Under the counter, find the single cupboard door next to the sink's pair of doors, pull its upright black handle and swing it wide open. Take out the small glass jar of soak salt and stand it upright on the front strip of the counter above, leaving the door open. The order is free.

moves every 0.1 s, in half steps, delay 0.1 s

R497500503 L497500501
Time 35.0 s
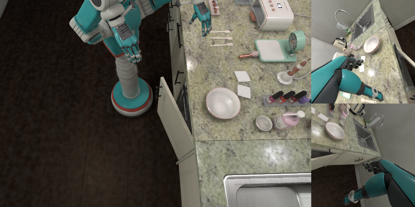C567 R484611343500600500563500422063t510492581i514569582m503570583r492570580l481569568e443616373 L544629386500600500437500578064t510508581i514431582m503430583r492430580l481431568e533624444

R497496503e504496500 L497494503
R496482505e504484501 L497480503e506500483
R496466505e505468504 L497464503e509492476
R497452503e513456511 L497452503e503480474
R497444503e524448522 L497444503e497468473
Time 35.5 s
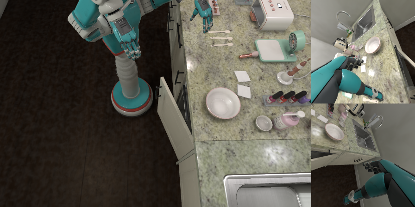C567 R484604343500600500563500422063t510492581i514569582m503570583r492570580l481569568e443609375 L543621387500600500437500578064t510508581i514431582m503430583r492430580l481431568e534621441

R497444503e531446531 L497442501e493466474
R497452501e522452521 L497450501e494466481
R497456501e517456513 L497456501e495468483
R497460501e507458503 L497458501e497470484
R497468501e485466482 L497466501e502476484
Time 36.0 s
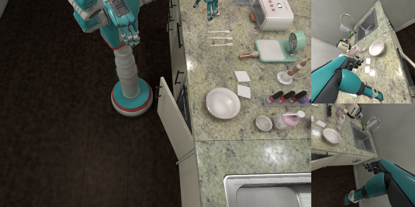C567 R484591343500600500563500422063t510492581i514569582m503570583r492570580l481569568e448596380 L544608387500600500437500578064t510508581i514431582m503430583r492430580l481431568e533612436

R497484501e481482476 L497482501e502492484
Re493496489 L498496499e500504487
hold
hold
hold
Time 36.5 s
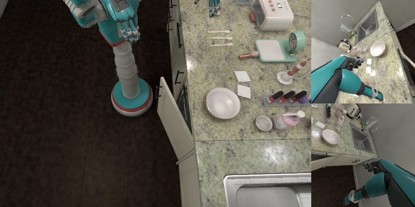C567 R484589343500600500563500422063t510492581i514569582m503570583r492570580l481569568e445593377 L544606386500600500437500578064t510508581i514431582m503430583r492430580l481431568e533611434

hold
R508524507500502496500t500506501i500494501m500493500r500493500l500495503 L496518505496508500500
R521550512502504490500t500512501i500488501m500488500r500488500l500491504 L496542505490516503500
R530570517503504486500t500513500i500488500m500488500r500488500l500490504 L495560507486522503500e537560533
R535580521504504482500t500510500i500490500m500488500r500488500l500490502 L493572508484526503500
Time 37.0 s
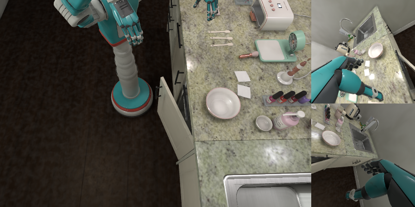C567 R489598344506600501561497421045t510503582i514558583m503559583r492559580l481560571e438599368 L543614387498600494445504584064t510508581i514431582m503430583r492430580l481431568e539619438

R540590525508504479500t500504500i500497500m500495500r500495500 L490584509482530502500
R541596528510502478500t500505500i500496500m500495500r500495500l500495500 L489592507482532497500
R539600527513502475500t500506500i500498500m500499500 L487598506481532493500
R535602528517502472500t501517497i500492499m500496499r500498500 L483602505480532490500
R527596529520500469500t500505499i500497499m500498499 L482604504481530487500
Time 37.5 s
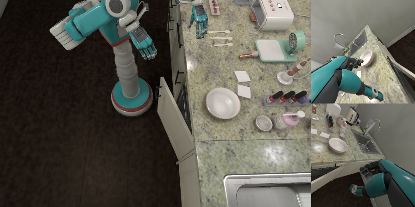C567 R500623351527596511557493418026t510515582i514551583m503551583r492551580l481552572e431614359 L541639387498597478471521594064t510508581i514431582m503430583r492430580l481431568e544641454

R524590528523498468500t500496500i500500499m500499500 L479606505484530481500
R518582526524496469500i500503500 L479606505487528478500
R512572526526494471500 L478606507488524474500
R504562523526494471500 L477606511490520471500
R501556522526494471500 L476604512493518467500
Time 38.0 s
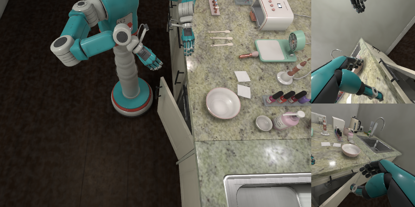C567 R506644358551580532559495419030t510511582i514551582m503551583r492551580l481552572e424629355 L536667389512593465500535594064t510508581i514431582m503430583r492430580l481431568e540653469

R497548520526492471500 L477598517496514464500
R495544519528490472500 L477594521499510463500
R493538519527490474500 L479588528503504463500e476534519
R491534518527490474500 L482582532506502462500
R487530517527490474500 L487576536508498462500
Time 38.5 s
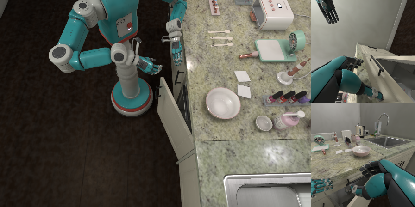C567 R505655363564554554565499424030t510511582i514551582m503551583r492551580l481552572e417640357 L532691394539585463519531593064t510508581i514431582m503430583r492430580l481431568e533662476

R486528516527490474500 L489568541509494463500
R486522516524490477500e485508505 L492554540510492467500
R490516520520490480500e499486497 L494542534510494474500
R492512516518492481500e509460493 L496536533511492476500e490510505
R488512510520494482500e514452492 L498536535511490476500e477516511
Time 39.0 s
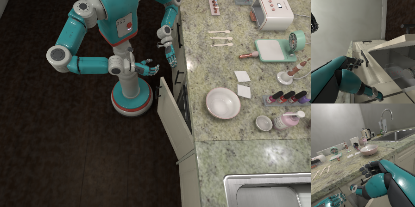C567 R502660367567528568571500430030t510511582i514551582m503551583r492551580l481552572e414640357 L531705404563573474520517596064t510508581i514431582m503430583r492430580l481431568e526668481

R484512509520494482500e513470494 L498534540513490475500e468520516
R482512513520492482500 L497532542513488477500
R484510515520490482500 L499528538512488479500
R486508514518492485500 L500524534511490483500
R488506510515494488500 L500518530510492485500
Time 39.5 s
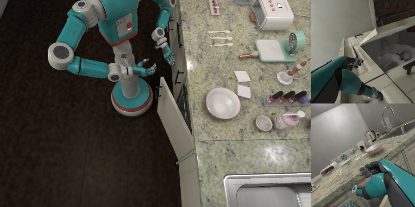C567 R498662370565504576576500435030t510511582i514551582m503551583r492551580l481552572e416637357 L531713414578562488513503599064t510508581i514431582m503430583r492430580l481431568e519672484

R492502505509496493500 L499510519
R497500503 L499502508503498497500
hold
hold
hold
hold
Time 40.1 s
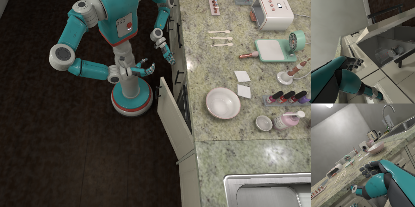C567 R497663370564499577577501436030t510511582i514551582m503551583r492551580l481552572e416638357 L531714416581559492510500599064t510508581i514431582m503430583r492430580l481431568e518673485

hold
R499498504
hold
R497498503
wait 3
R499500502 L499502504
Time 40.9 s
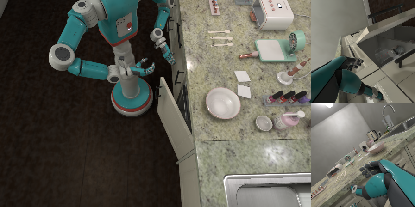C567 R497662371564499577577501436030t510511582i514551582m503551583r492551580l481552572e416638357 L531714416581559492510500599064t510508581i514431582m503430583r492430580l481431568e518673485

R499506502e503512499 L499506504e498508499
R499514502e498524499 L499514502e496518500
R499522502e497534501 L497522501e493528502
R499528502e498540499 L497528501e493534502
R499534502e498546499 L499534502e493542502
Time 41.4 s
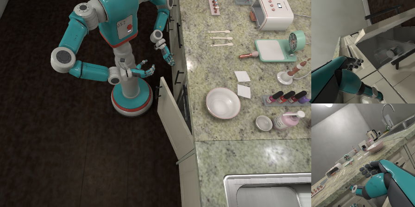C567 R497667371564499577577501436030t510511582i514551582m503551583r492551580l481552572e415645357 L531719417581559492510500599064t510508581i514431582m503430583r492430580l481431568e516678486

R499542502e498552499 L499542502e493548502
R499548502e498558499 L499550502e492550499
R499554502e501558498 L499554502e488550498
R497548503e501552498 L499548502e490548498
R499544504e501550498 L499544502e494546500
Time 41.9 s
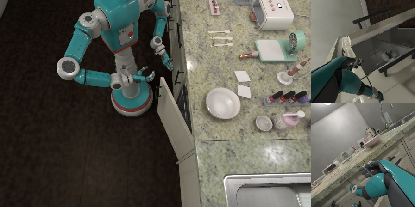C567 R497680371564499577577501436030t510511582i514551582m503551583r492551580l481552572e414659357 L531732417581559492510500599064t510508581i514431582m503430583r492430580l481431568e514690486

R499542502e501548498 L497542501e496544499
R499542502e501546498 L499542502e496544499
R499542502e501548498 L499542502e496544499
R499540502e501546498 L499540502e498544499
R499540502e501546498 L499540502e498544499
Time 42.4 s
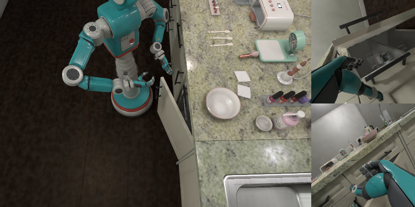C567 R497692371564499577577501436030t510511582i514551582m503551583r492551580l481552572e413672356 L531744417581559492511500599064t510508581i514431582m503430583r492430580l481431568e513702486

R499540502e499548497 L499540502e498544499
R499542502e501550498 L497542501e496546499
R499544502e501550498 L497546501e494546498
R499542502e501546496 L499544502e496544499
R497540501e501546496 L499540502e498542499
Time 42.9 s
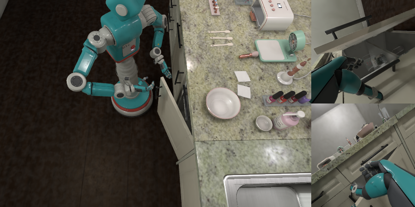C567 R497703371564499577577501436030t510511582i514551582m503551583r492551580l481552572e413685356 L531755417581559492510500599064t510508581i514431582m503430583r492430580l481431568e511713486

R499540502e499546497 L499538502e498542499
R499542504e501548496 L499542502e496544499
R499544504e501548496 L499546502e494546498
R499542502e501548496 L500544500e497544497
R499540502e501546498 L500538500e499542497
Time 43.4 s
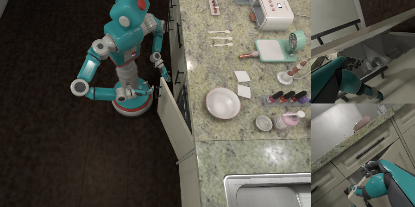C567 R497714371564499577577501436030t510511582i514551582m503551583r492551580l481552572e412695355 L531766417581559492510500599064t510508581i514431582m503430583r492430580l481431568e510723487

R499540502e501546496 L499540502e496542499
R499542502e501548496 L499542502e494544498
R499542502e501548496 L499544502e494544498
R499542502e501548496 L499542502e496544499
R499544502e501550496 L499542502e494544498
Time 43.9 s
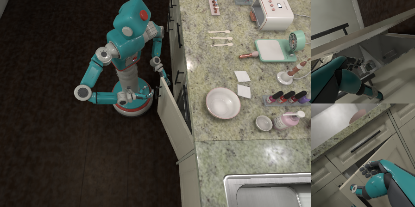C567 R497726371564499577577501436030t510511582i514551582m503551583r492551580l481552572e412709355 L531778417581559492510500599064t510508581i514431582m503430583r492430580l481431568e509736487

R499542502e501548498 L497542501e494544498
R499540502e501546498 L499542502e494542498
R499538502e501546496 L499540502e494542498
R499540504e501546496 L500540500e494542498
R499540502e501546496 L500540500e493542497
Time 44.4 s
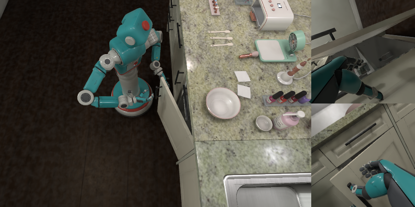C567 R497737371564499577577501436030t510511582i514551582m503551583r492551580l481552572e412722354 L531789417581559492510500599064t510508581i514431582m503430583r492430580l481431568e507747486

R499540502e501546498 L499538502e493540497
R499536502e499544497 L499536502e492540499
R499530504e499542497 L499532502e494540500
R499524502e499536497 L500526500e494534500
R499516502e501526498 L500516500e492524499
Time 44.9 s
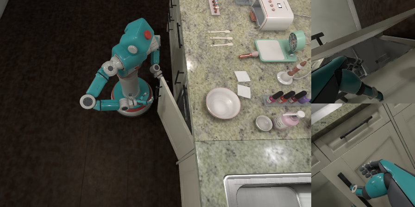C567 R497747371564499577577501436030t510511582i514551582m503551583r492551580l481552572e411733354 L531798416581559492510500599064t510508581i514431582m503430583r492430580l481431568e505757487

Re500514500 L499508502e490512498
R499502504 Le492506499
hold
hold
hold
R515512518497498501500t500504500i500499500m500499500r500499500l500499500
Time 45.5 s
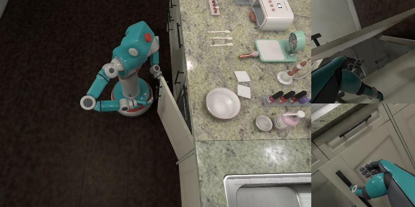C567 R497747371564499577577501436030t510511582i514551582m503551583r492551580l481552572e410735354 L531799417581559492511500599064t510508581i514431582m503430583r492430580l481431568e503758487

R528524534495494502500t501511498i500495499m500497499
R535524543494494504500t500505499i500498500m500499500r500499500
R535516545493494506500t500497500
R531508543494496504500t499494501
R528504540t500502501i500496500m500496500r500495500l501495500
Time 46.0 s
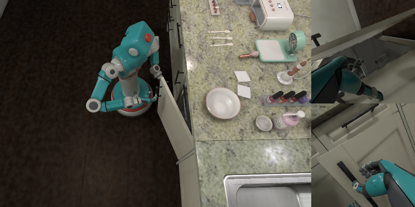C567 R505752380560505580580500440024t510515581i514549582m503549582r492550580l481551572e418748356 L531799417581559492510500599064t510508581i514431582m503430583r492430580l481431568e503758487

R524502534t500503500
R520500527t500504500m500495500r500495500l500495500
R511498517t500504500i500497500m500495500r500494500l500495500
Ri500497500m500495500r500494500l500495500
Rt500503500i500497500m500495500r500494500l500495500
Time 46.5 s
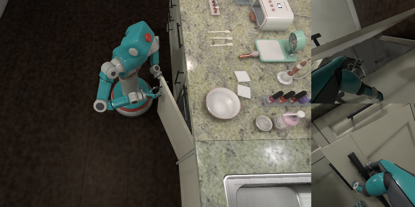C567 R510753386560506580580500440014t510519582i514544582m503543583r492542581l482544572e422758361 L531799417581559492511500599064t510508581i514431582m503430583r492430580l481431568e503758487

Rt500503500i500497500m500495500r500496500l500495500
Rt500504500i500497500
Rt500504500i500497500
Ri500496500
R497500501t500505498i500498499m500498499
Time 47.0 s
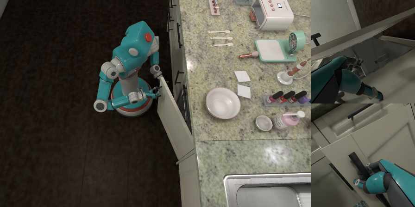C567 R510753386560506580580500440004t510524582i514539582m503537583r492537581l482539572e422758361 L531799417581559492511500599064t510508581i514431582m503430583r492430580l481431568e503758487

R489500496500498500500t501516493i500493497m500495498
R474500488t503524487i499489495m500493497
R460498481499498502500t504522486i499488495m500494497l500498499
R450498473501498503500t502512493i500491496m501496498r500495500
R440500461501502503500t502509495i500491496m501497499
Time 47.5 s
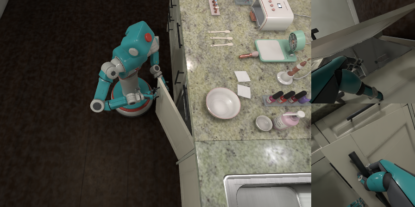C567 R504753383559506581581501441000t510535578i514536582m502532581r492537581l482538572e416746356 L531799417581559492511500599064t510508581i514431582m503430583r492430580l481431568e503758487

R431500451502508501500t502507496i499493497r500495500l500499500
R425498442504514501500t502507497i499495498m500498500
R422498435503516503500t501506497
R424500429503520503500t501505498i499495498m500499499
R428500424501524503500t501504499i499496499m500499500
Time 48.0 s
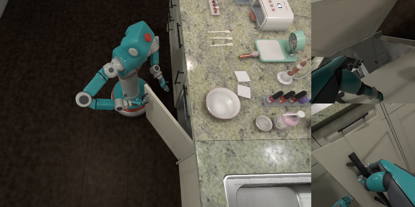C567 R485752368567506574574503432000t510534578i515536582m503532582r492532581l481538572e400726360 L531799417581559492511500599064t510508581i514431582m503430583r492430580l481431568e503758487

R431500421501528503500t501502500i499497499m500502500r500503500
R436500419503532503500t501501500m500499500r500499499
R442500415503534503500t500491503i500499500m500504501r500505500l500499500
R445500411503534503500m500504501
R451500409503536503500r500504500
